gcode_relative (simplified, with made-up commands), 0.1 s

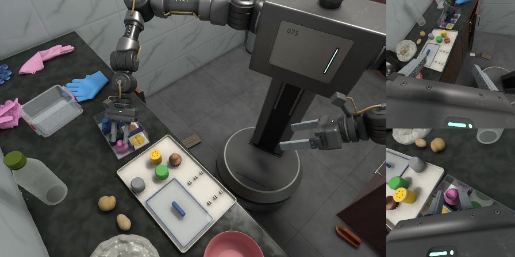R 594 -472 63, 69 26 -68, 35 -94 0, 35. L 434 60 283, 18 -78 -60, -92 7 -38, 110. Camera 896 26 848, -50 -30 -81, -51 86 0

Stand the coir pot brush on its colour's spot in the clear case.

T1 G91 G1 X-2.5 Y10.8 Z13.3 A0.0 B0.5 C-1.2 S46.8
